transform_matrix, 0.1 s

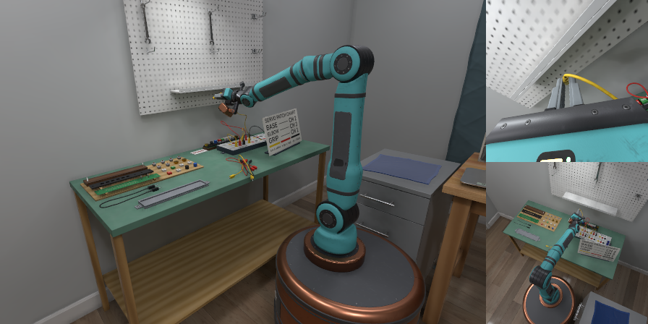R 814 7 1066, 99 14 -6, 9 -84 -53, 10. Base. Camera -418 1000 1252, 68 -65 -34, -70 -72 -2
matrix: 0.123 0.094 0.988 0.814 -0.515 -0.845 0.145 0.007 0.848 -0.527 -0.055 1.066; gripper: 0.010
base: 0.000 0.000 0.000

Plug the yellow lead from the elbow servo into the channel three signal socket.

matrix: 0.062 0.191 0.980 0.817 -0.336 -0.920 0.201 -0.031 0.940 -0.342 0.007 1.075; gripper: 0.007
